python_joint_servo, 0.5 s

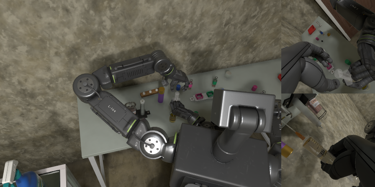R joints 79 13 -116 120 -48 -57 28, 401 171 1043, 90 42 11, -43 90 9, 0, tips 14 36 102, 19 42 103, 5 40 101, -9 36 47, -18 35 43. L joints 130 69 -111 129 115 -58 -8, 391 167 1136, 0 1 -100, -43 90 0, 36, tips 13 -15 105, 20 -64 105, 6 -64 105, -8 -34 55, -18 -33 50. Torso joints 742. Base. Camera -278 166 1902, 61 16 -78, 25 -97 0
right.servo_j([1.373, 0.225, -2.022, 2.096, -0.839, -1.001, 0.492])
right.gripper.move(0.000)
right.move_thumb(0.014, 0.036, 0.102)
right.move_index(0.019, 0.042, 0.103)
right.move_middle(0.005, 0.040, 0.101)
right.move_ring(-0.009, 0.036, 0.047)
right.move_little(-0.018, 0.035, 0.043)
left.servo_j([2.270, 1.208, -1.943, 2.246, 2.015, -1.012, -0.145])
left.gripper.move(0.036)
left.move_thumb(0.013, -0.015, 0.105)
left.move_index(0.020, -0.064, 0.105)
left.move_middle(0.006, -0.064, 0.105)
left.move_ring(-0.008, -0.034, 0.055)
left.move_little(-0.018, -0.033, 0.050)
torso.move(0.742)
base.move(0.000, 0.000, 0.000)

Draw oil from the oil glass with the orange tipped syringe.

right.servo_j([1.366, 0.228, -2.022, 2.093, -0.858, -1.003, 0.499])
right.move_thumb(0.018, 0.065, 0.085)
right.move_index(0.013, 0.019, 0.088)
right.move_middle(0.004, 0.030, 0.094)
left.servo_j([2.244, 1.221, -1.957, 2.278, 1.975, -0.983, -0.131])
left.move_thumb(0.013, -0.014, 0.104)
